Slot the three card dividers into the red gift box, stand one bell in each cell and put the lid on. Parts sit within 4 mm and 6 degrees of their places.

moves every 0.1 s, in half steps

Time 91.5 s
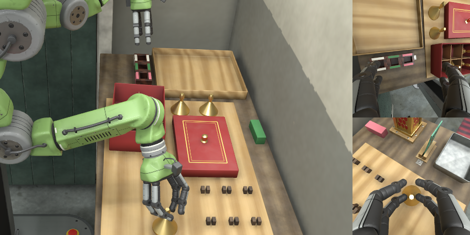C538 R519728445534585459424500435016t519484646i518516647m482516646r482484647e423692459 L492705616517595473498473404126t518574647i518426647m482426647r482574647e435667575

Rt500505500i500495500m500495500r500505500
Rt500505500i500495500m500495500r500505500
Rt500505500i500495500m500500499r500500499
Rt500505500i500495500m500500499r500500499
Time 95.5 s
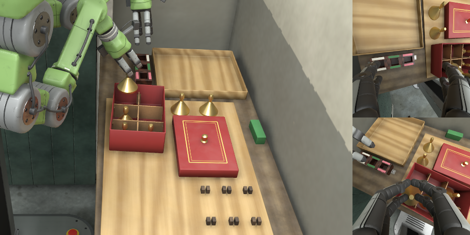C538 R485705566545585527553499415000t519493646i518506646m482514646r482486646e438684481 L492705616517595473498473404126t518574647i518426647m482426647r482574647e435667575

R496512510
hold
R498502498
hold
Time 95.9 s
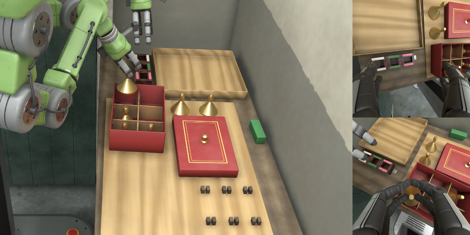C538 R485707567544585528554500416000t519493646i518506646m482514646r482486646e438685481 L492705616517595473498473404126t518574647i518426647m482426647r482574647e435667575

hold
hold
hold
R500496496
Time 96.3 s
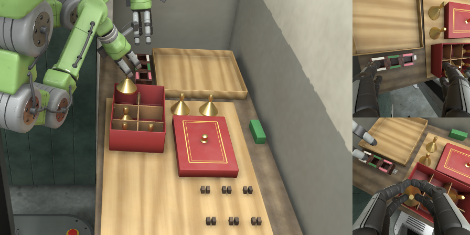C538 R485707567544585528554500416000t519493646i518506646m482514646r482486646e438685481 L492705616517595473498473404126t518574647i518426647m482426647r482574647e435667575

hold
hold
hold
hold
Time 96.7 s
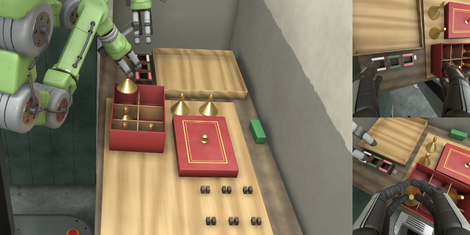C538 R485707567544585528554500416000t519493646i518506646m482514646r482486646e438685481 L492705616517595473498473404126t518574647i518426647m482426647r482574647e435667575

hold
R498510498
R498522498
R498540498500500498500
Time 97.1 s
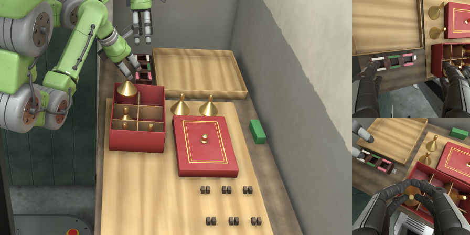C538 R485710567545585528554500416000t519493646i518506646m482514646r482486646e438685481 L492705616517595473498473404126t518574647i518426647m482426647r482574647e435667575

R498552498
R498558498
R498556498
R500548496
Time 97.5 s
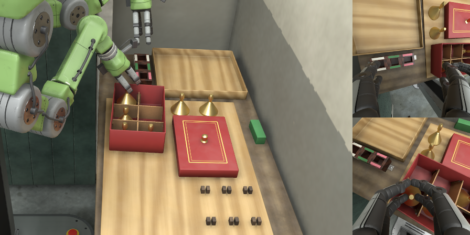C538 R485721567545585528554499416000t519493646i518506646m482514646r482486646e437689478 L492705616517595473498473404126t518574647i518426647m482426647r482574647e435667575

R498538496
R498524498
R498514498
R498504498
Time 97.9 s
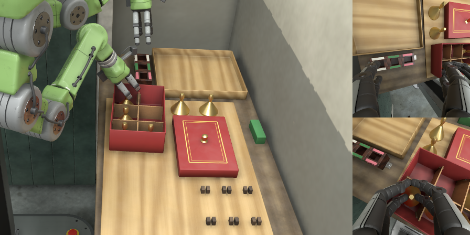C538 R485727567545585528554499416000t519493646i518506646m482514646r482486646e437691477 L492705616517595473498473404126t518574647i518426647m482426647r482574647e435667575

hold
hold
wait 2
Rt500500499i500499499m500497499r500503499
Rt500495500i500505500m500500499r500500499
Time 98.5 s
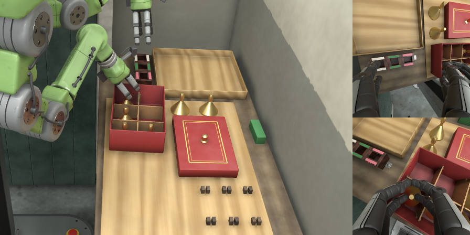C538 R485727567545585528554499416000t519493646i518506646m482514646r482486646e437691477 L492705616517595473498473404126t518574647i518426647m482426647r482574647e435667575

Rt500491501i500510501m500502500r500498500
Rt500491501i500511501m500503500r500497500
hold
R498500498
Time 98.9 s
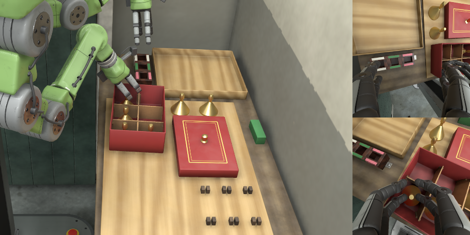C538 R485727567545585528554499416017t519483646i518516647m482517646r482483646e437691477 L492705616517595473498473404126t518574647i518426647m482426647r482574647e435667575

hold
hold
R500490498
R500480498
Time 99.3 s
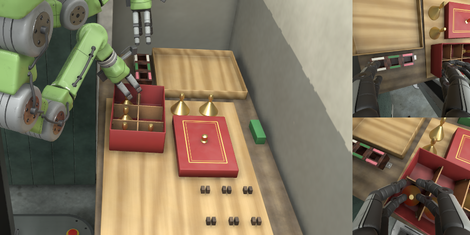C538 R485726567545585528554499416019t519483646i518518647m482517646r482483646e437691477 L492705616517595473498473404126t518574647i518426647m482426647r482574647e435667575

R506470500
R518464500
R542464505502498498500
R570470507502496496500
